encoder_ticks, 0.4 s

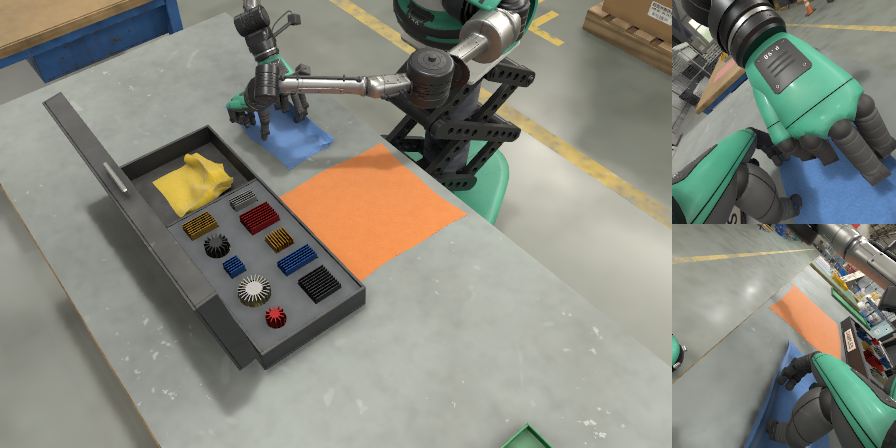R joints 115 34 -97 90 121 -57 -43, 548 -1 23, 0 2 -100, 0 100 2, 46, tips 15 16 124, 24 77 125, 6 77 125, -10 40 66, -22 39 59. L joints 107 17 -86 54 118 -71 -57, 647 -1 21, 0 0 -100, 1 100 0, 46, tips 15 -17 124, 24 -77 126, 7 -77 125, -10 -40 66, -21 -39 59. Torso joints 119. Base. Camera 1173 1021 1003, -38 -52 -76, -79 61 -2
3362,2439,940,3076,3423,1403,1564,46,15,16,124,24,77,125,6,77,125,-10,40,66,-22,39,59,3269,2241,1072,2668,3386,1235,1397,46,15,-17,124,24,-77,126,7,-77,125,-10,-40,66,-21,-39,59,119,0,0,2048

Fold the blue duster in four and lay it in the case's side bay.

3358,2439,940,3076,3421,1405,1563,46,15,16,124,24,77,125,6,77,125,-10,40,66,-21,39,59,3266,2243,1072,2669,3384,1237,1396,46,15,-17,124,24,-77,126,7,-77,125,-10,-40,66,-21,-40,60,119,0,0,2048
